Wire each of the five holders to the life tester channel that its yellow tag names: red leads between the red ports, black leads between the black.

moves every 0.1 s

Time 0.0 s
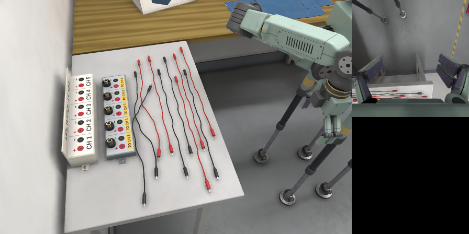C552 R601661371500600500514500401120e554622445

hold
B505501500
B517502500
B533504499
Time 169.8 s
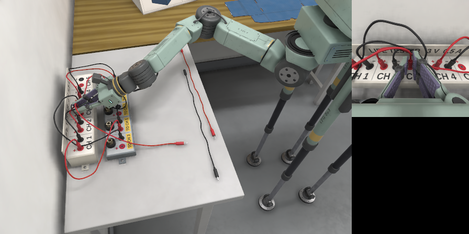C552 R420672395413544481478500598010e527646479

hold
R499505502
R499501502501501498510e501493499
R500500502501501498507
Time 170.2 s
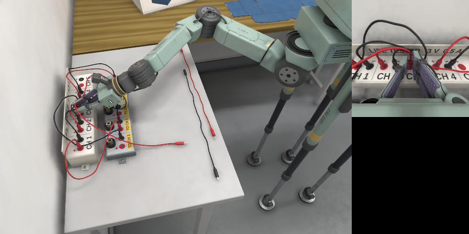C552 R420672395413546481479500598011e527645479

hold
R500500501
R500500501500500500500
R502498501
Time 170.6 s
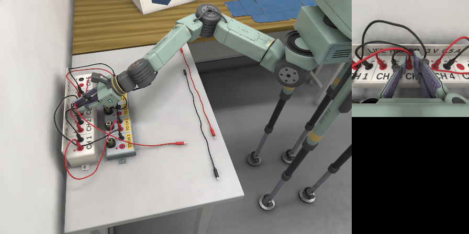C552 R420672395413546482479500598017e527644479

R506494501500500499503
R514487500501501496500
R522482498501501493500
R532478493502502488500
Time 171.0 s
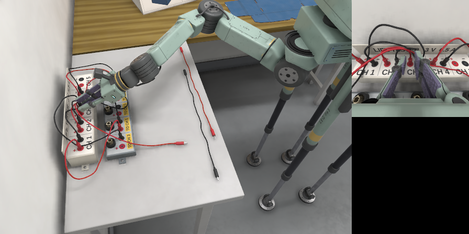C552 R425667395416551483480500598020e529639480

R539479490503503483500
R548483485504503480500e500479486
R555487483504503478500e496486483
R557493482504503479500e491497482
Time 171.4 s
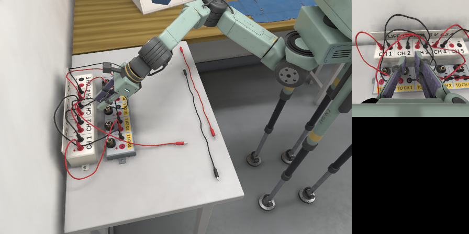C552 R444660390431572489484500599020e530630475

R559496481503504479500e490500481
R559502482503504479500
R558506482503503480500
R556512482502503480500
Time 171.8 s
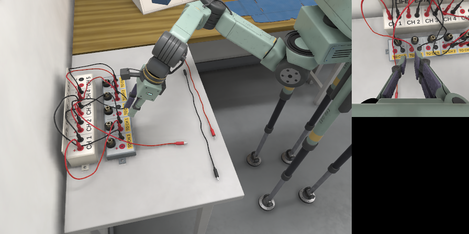C552 R469660383454589495489500599020e527628468

R555518483502504479500
R549525484502504479500e493503485
R544531486502503480500e492508487
R536536489501503481500e491515490
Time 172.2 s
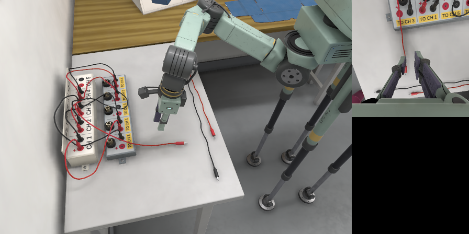C552 R491669376481598499494499600020e524629462

R528536491501503484500e490521493
R518529494500502488500e492517494
R510519496500501493500e496511498
R504509499
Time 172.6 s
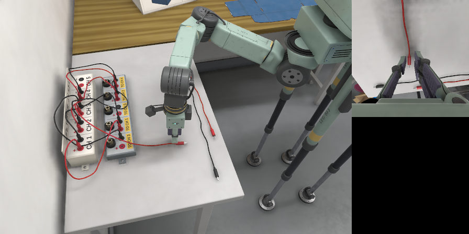C552 R499681374498600501497499600020e521636460

hold
hold
hold
R500505499
R501510499499500499500
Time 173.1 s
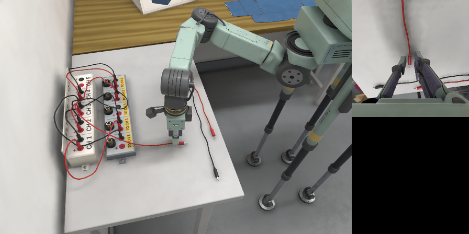C552 R499683374499600501497499600020e521637460

R501513499
R501514499
R501512499
R500508500
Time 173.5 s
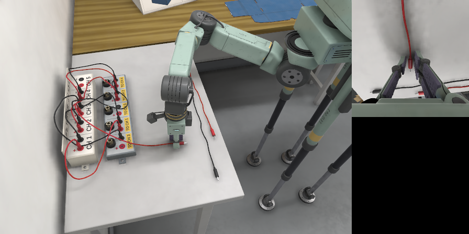C552 R500689373500600500497500600020e520640461

hold
hold
R500500500500500500489
hold
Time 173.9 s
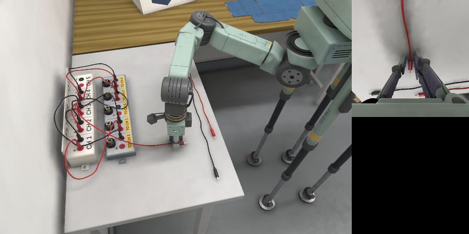C552 R500689373500600500497500600020e520640461

hold
hold
hold
hold
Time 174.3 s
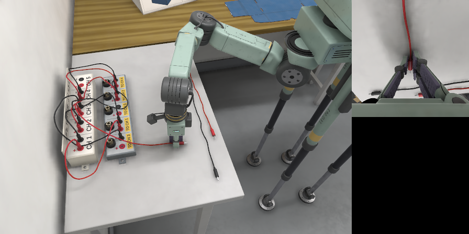C552 R500689373500600500497500600010e520640461

R500500500500500500497
hold
hold
hold
hold
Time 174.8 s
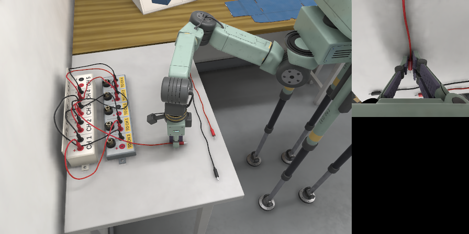C552 R500689373500600500497500600010e520640461

R500497500
R499493500500500501500
R496483499500499505500
R492475499500498509500
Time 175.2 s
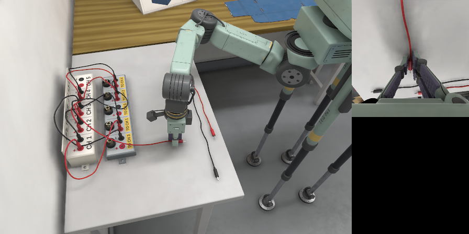C552 R498685373495600500496500600010e521638461

R487468498499497515500
R482466498499496519500
R476471497498496522500
R470477497498496524500
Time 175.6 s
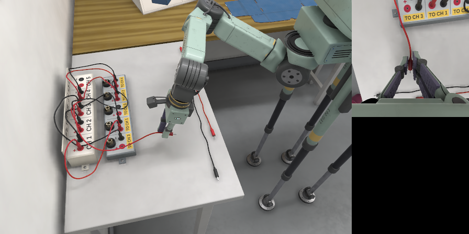C552 R490672372467594496490500600010e525629462

R466487496497496524500e503499508
R465495495497495524500e496516508
R463502495497495525500e495521509
R463507496496496524500
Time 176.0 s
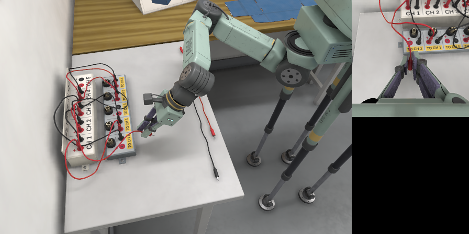C552 R475670370437577490484500599010e524632465

R464511495496496522500
R466513495496496520500
R469512495497497515500
R472509495498498510500
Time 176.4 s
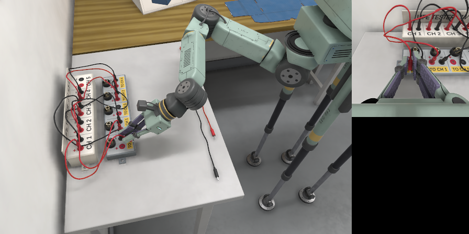C552 R461674368421558483479500598010e523638468

R475506495
R479505496
R485502497
R491501498
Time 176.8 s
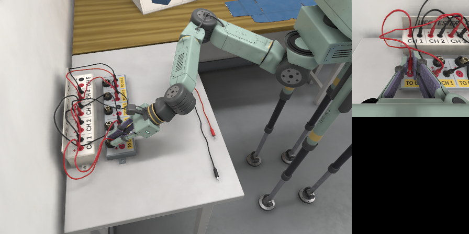C552 R453675366419556482478500598010e522641465

R496501499
R498501500
hold
hold
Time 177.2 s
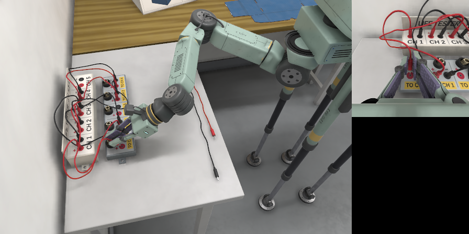C552 R452676366419556482478500598010e521641465

R502503501499500501500
R503506501
R503507501
R502506500
